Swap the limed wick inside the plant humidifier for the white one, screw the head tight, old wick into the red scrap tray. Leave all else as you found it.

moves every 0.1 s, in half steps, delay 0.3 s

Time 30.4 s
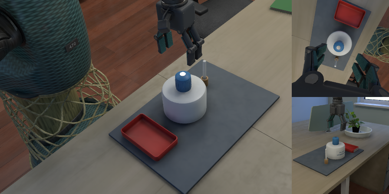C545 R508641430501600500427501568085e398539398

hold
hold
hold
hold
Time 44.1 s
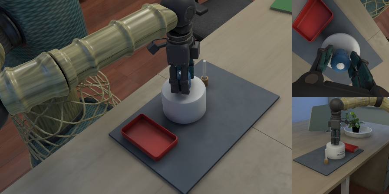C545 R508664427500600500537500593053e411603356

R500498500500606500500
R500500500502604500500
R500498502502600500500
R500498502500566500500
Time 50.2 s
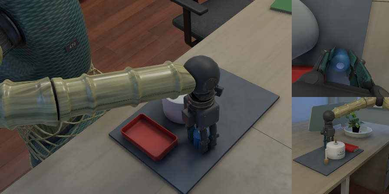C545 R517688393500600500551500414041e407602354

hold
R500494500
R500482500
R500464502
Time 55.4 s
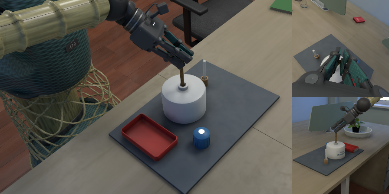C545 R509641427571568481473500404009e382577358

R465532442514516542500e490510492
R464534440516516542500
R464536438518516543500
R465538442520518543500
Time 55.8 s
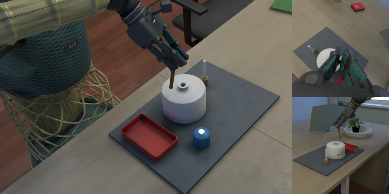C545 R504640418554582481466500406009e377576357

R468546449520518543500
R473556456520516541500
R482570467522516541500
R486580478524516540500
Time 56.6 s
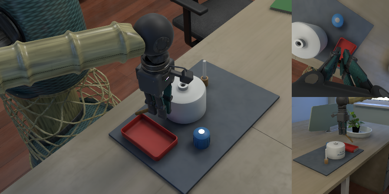C545 R491662397493600506444501417009e383587353

R498514498505502507500
hold
hold
hold
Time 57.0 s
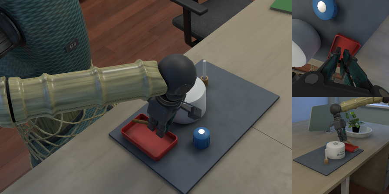C545 R489674395474594522437501422009e390596351

R500504502
R500512502
R500522500
R500526500
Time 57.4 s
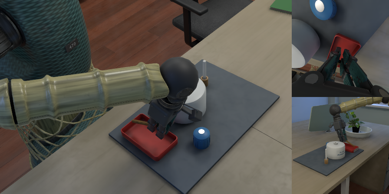C545 R489675395474594522437500422009e391597351

R500522500
R500514500500500500517
R500508500
hold
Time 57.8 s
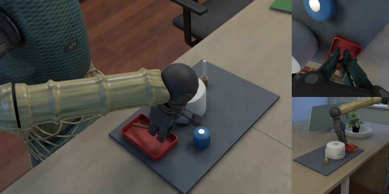C545 R489680395474594522437500422009e391598350

hold
R500498502
hold
hold
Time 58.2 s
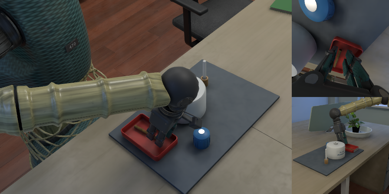C545 R489681395474594522437500422026e392599350

hold
R500484500
R500464502500500500505
R503440507495498495500
R509426517490494488511
R518422533484488479500e491456516
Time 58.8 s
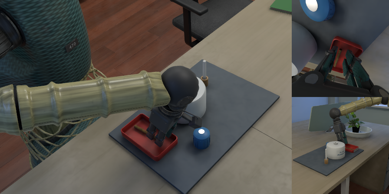C545 R489680395473594522437500422026e392599350

R527428546478482470500
R531438555475478464500
R534446561476476460500
R537464566478476457500
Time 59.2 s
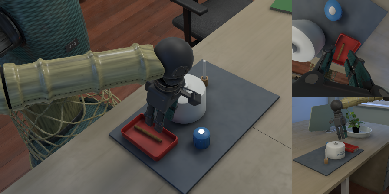C545 R491666398482597514441500420038e389590353

R540480572480476457503
R543492577482478457500e515482514
R546500583484478456500e523490512
R546504581485476454500
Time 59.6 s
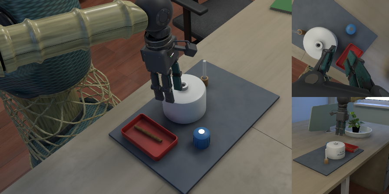C545 R499654411510599495456500410038e388580358

R545504579489478453500
R543508579492478457500
R541514576493480463500e546516508
R535520569496484470500
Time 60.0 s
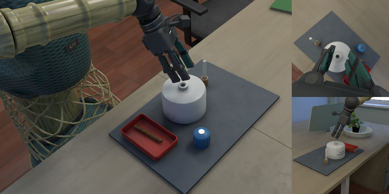C545 R509653429543589486472499404041e393576361

R531522559498488476500
R522520543499492482500
R515514528500496490500
R507508513501498496500
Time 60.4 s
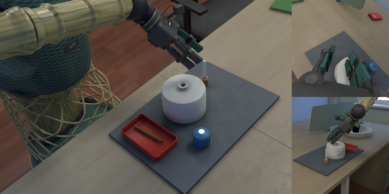C545 R518655445568573490486500401041e403578364

R503502504
hold
hold
hold
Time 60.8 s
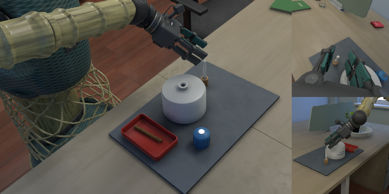C545 R521658452574566493490500401041e409581365

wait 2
R504504499500500500492
R508510500500500500485
R513518502
R516524501500500500495
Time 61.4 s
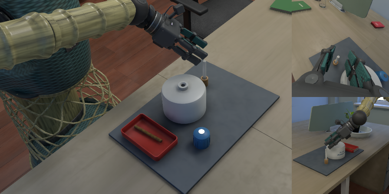C545 R521658452575566493490500400041e409581365

R521526502
R521524502
R514518501
R508512500
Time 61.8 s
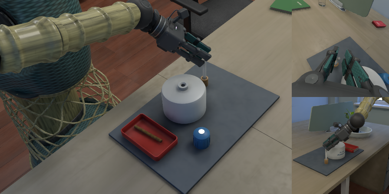C545 R524663452574566493490500400022e412584365

hold
hold
R500500502500500498486
hold
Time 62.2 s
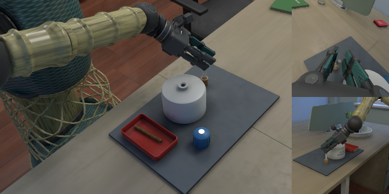C545 R527666452574566493490500400022e416586366

R500500500
hold
hold
hold
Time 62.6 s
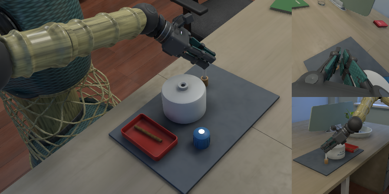C545 R528666452575566493490500400009e416587366

R500488500
R500472502
R498450502
R498434500
R497420494
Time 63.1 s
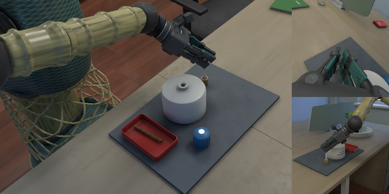C545 R527665452575566493490500400009e416586366

R492416489
R484420479500502502500
R476434468500504502500e445476490
R466458451500508500500
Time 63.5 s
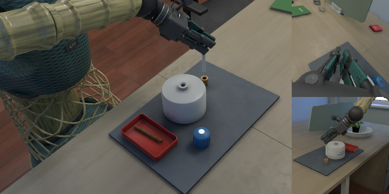C545 R527650451575566493490500400009e410578368

R458480439500512500500
R453492434500514500500
R451500434500516500500
R460506440498514500500
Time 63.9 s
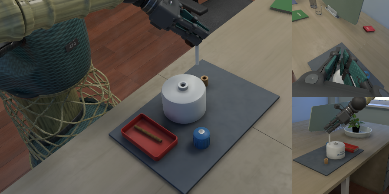C545 R521638442574566489486500401009e398572365

R470508457498510500500
R483510477
R494508491
hold
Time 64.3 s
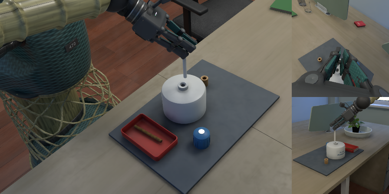C545 R511638429573566482476500403009e384574360

hold
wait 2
R500504500
R500508500
R500516502
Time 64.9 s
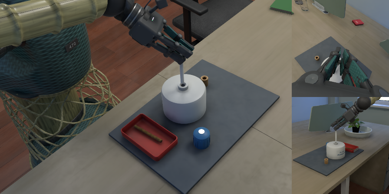C545 R509639427573566481474500403009e381575359

R500526502
R500536500e515522491
R500546500
R500554500
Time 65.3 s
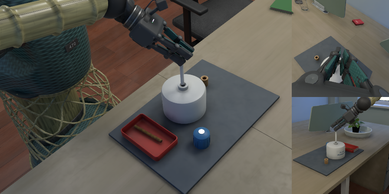C545 R509641427573566481474500403009e381576358

R500556500
R500548502
R500536502
R500524500
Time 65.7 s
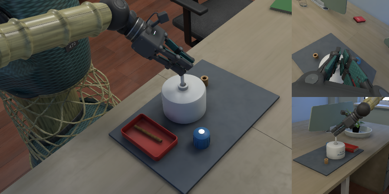C545 R509651427573566481474500403009e385581356

R500512500
hold
hold
R500500500500502500518
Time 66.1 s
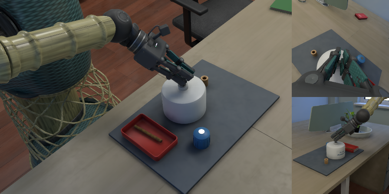C545 R509659427573566481474500403009e388585355

hold
R500500502500500500500
hold
R500496500
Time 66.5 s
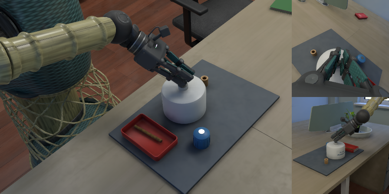C545 R509660427573566480474500403014e388585355

R500484500
R502470500500498502511
R502458491496494509500
R505456481489488518521
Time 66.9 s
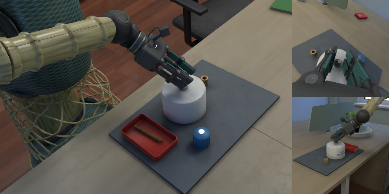C545 R509659427573566480474500403028e388585355

R509472464481478530500e485464517
R513494451477470541513e496464521
R514508446480464546500e506468523
R514508446484460546500
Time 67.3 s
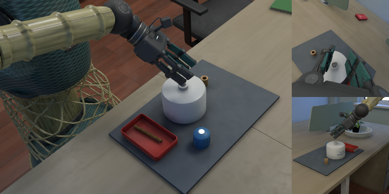C545 R510651424569570481479494402049e385578357

R514512446486460543504
R514520444490456545500
R516524444492452546500
R514538444498448545500
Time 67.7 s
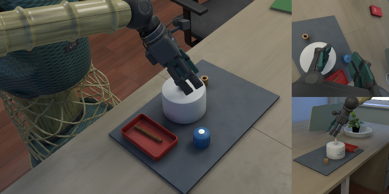C545 R513652413548587485509478403062e385573361

R513558449504448542500
R512570457505454536500
R509568470505466526500
R503552485503480514500
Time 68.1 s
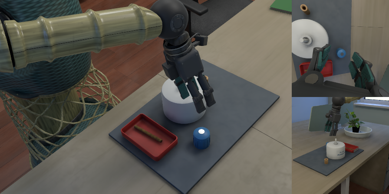C545 R516656402523597491545481412066e394579360

R501532494501492504500
R500516498
hold
hold
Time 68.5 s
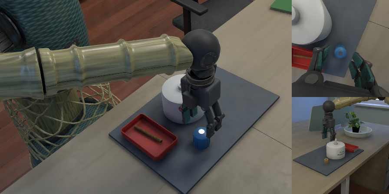C545 R518672393500600500572500431066e404589359

hold
hold
R500510502500500500494
R500522502500500500490
R500536500
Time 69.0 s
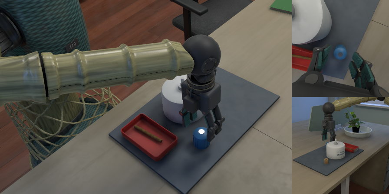C545 R518674393500600500573500431066e405590358

R500546498
R498546500
R500540502
R500526500
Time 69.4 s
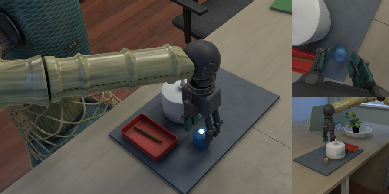C545 R518678393500600500573500431056e406592358

R500514500
hold
hold
R500500502500500500475
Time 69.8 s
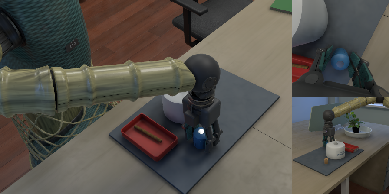C545 R517687393500600500573500431056e407596357

hold
hold
hold
hold
